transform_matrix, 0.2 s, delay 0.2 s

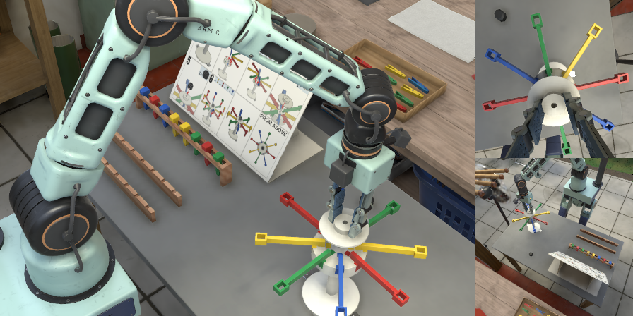R 473 -194 248, -1 1 -100, 11 -99 -1, 35. Base. Camera -121 -688 1152, 41 57 -71, 82 -58 0
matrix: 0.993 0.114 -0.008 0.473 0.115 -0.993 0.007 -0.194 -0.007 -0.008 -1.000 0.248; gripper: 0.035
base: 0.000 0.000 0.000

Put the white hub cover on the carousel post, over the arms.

matrix: 0.994 0.106 -0.008 0.472 0.106 -0.994 0.003 -0.193 -0.007 -0.004 -1.000 0.243; gripper: 0.000
